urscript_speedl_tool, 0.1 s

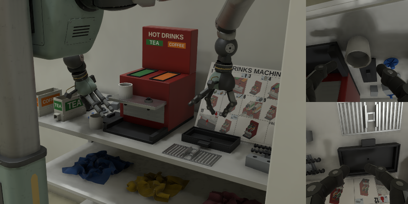R 241 427 1251, -4 100 1, -84 -4 54, 25, tips 0 -22 145, 23 103 129, 0 21 146, -23 103 129. L -238 489 1442, 25 94 23, -68 1 73, 67, tips 0 43 145, 23 -103 129, 0 -42 147, -23 -102 129. Base. Camera 576, 0 30 95, 100 -2 0

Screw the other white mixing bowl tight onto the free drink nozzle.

speedl(in_tool([0.000, 0.000, 0.000, 0.00, 0.00, 0.00]), a=5) # right
rq_move(205) # right
set_thumb([0.000, 0.000, 0.000]) # right
set_index([0.000, 0.000, 0.000]) # right
set_middle([0.000, 0.000, 0.000]) # right
set_ring([0.000, 0.000, 0.000]) # right
speedl(in_tool([-0.003, 0.001, 0.103, 0.00, 0.00, 0.00]), a=5) # left
rq_move(134) # left
set_thumb([0.000, -0.030, 0.000]) # left
set_index([0.000, 0.000, 0.000]) # left
set_middle([0.000, 0.030, 0.000]) # left
set_ring([0.000, 0.000, 0.000]) # left
set_base([0.000, 0.000, 0.00])
